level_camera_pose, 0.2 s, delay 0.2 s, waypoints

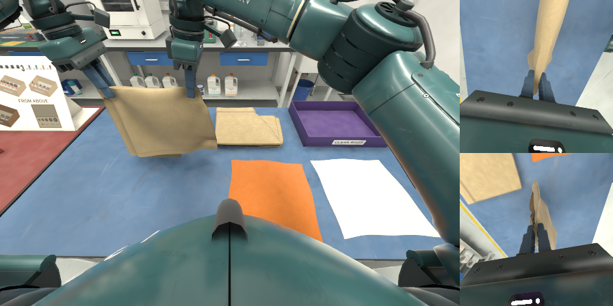R -102 198 391, -15 99 2, -1 2 -100, 8. L -314 196 388, 15 99 3, -1 3 -100, 11. Base. Head 0 49. Camera 472, 0 75 66, 100 0 0
R475549348485599502499502400008 L422549347515599503499503400011 B500500500 E500500

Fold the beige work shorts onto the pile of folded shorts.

R481546352485598509499509400005 L428546351515598509499510400006 E499500
